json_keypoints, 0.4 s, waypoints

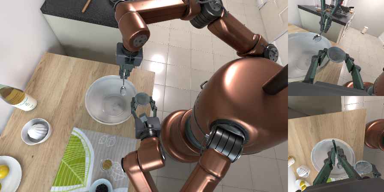R 600 234 200, 11 8 -99, -76 -63 -14, 7. L 455 274 170, 59 -66 -47, -74 -67 0, 69. Camera 372 490 782, 14 -36 -92, -79 -60 11
{"right": {"points": [586.1, 223.9, 318.3, 609.8, 242.0, 201.4, 589.4, 225.2, 197.6]}, "left": {"points": [384.1, 352.5, 226.6, 421.9, 243.9, 170.3, 488.2, 303.7, 170.2]}}

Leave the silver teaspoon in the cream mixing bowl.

{"right": {"points": [550.1, 255.4, 279.3, 624.9, 279.2, 188.0, 614.1, 265.7, 177.9]}, "left": {"points": [384.1, 352.5, 226.8, 424.1, 245.8, 170.5, 486.1, 301.8, 170.4]}}
